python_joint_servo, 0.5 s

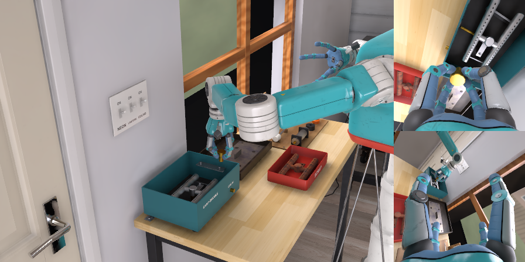R joints 22 26 -26 141 55 -50 83, 341 -11 349, 34 94 -7, 94 -33 9, 126, tips 0 -73 123, 72 0 123, 0 72 123, -72 0 123. L joints 44 76 -48 106 -97 86 119, 418 407 155, 0 0 -100, 15 99 0, 20, tips 0 14 121, 18 0 122, 0 -19 122, -15 0 122. Torso joints 565. Base. Camera -396 1367 824, 62 -66 -42, -74 -67 -4
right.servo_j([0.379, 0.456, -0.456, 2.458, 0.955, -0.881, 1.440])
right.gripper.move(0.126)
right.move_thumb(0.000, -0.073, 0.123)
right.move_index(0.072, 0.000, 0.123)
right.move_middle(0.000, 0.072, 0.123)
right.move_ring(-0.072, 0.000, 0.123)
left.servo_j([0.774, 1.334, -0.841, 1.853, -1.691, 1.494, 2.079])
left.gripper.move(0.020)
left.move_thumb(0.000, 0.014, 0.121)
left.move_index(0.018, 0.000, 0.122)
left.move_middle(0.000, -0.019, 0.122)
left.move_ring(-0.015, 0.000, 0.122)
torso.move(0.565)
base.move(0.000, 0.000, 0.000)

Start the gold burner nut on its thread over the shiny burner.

right.servo_j([0.378, 0.456, -0.456, 2.459, 0.955, -0.880, 1.440])
left.servo_j([0.781, 1.238, -0.841, 1.564, -1.735, 1.473, 2.550])
left.gripper.move(0.006)
left.move_thumb(0.000, -0.017, 0.095)
left.move_index(-0.026, -0.001, 0.075)
left.move_middle(0.001, 0.026, 0.074)
left.move_ring(0.027, -0.001, 0.078)
